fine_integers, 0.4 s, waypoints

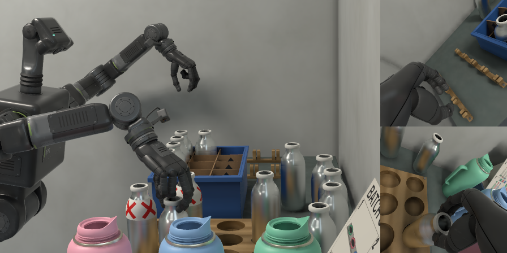R 555 -502 949, 1 0 -100, 87 -50 1, 30, tips 15 22 124, 24 67 126, 6 68 125, -10 40 60, -21 40 55. L 450 440 1054, 0 0 -100, -96 26 0, 26, tips 15 -27 124, 21 -68 126, 4 -67 125, -9 -33 67, -20 -33 62. Base. Camera 778 -1748 1384, -14 97 -21, 99 13 -5
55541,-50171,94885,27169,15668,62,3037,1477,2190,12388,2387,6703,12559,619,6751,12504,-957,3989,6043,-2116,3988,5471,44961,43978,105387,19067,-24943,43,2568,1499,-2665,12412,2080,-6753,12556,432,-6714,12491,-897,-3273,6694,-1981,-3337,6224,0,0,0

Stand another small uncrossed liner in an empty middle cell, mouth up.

55540,-49994,95279,27187,15677,52,1573,1594,3504,12108,2265,5897,12363,551,6169,12331,-957,4089,5743,-2116,4088,5271,44959,43969,105391,19065,-24940,52,2522,1570,-2753,12359,2078,-6770,12559,436,-6640,12415,-951,-3301,6752,-1988,-3382,6259,-6,1,0
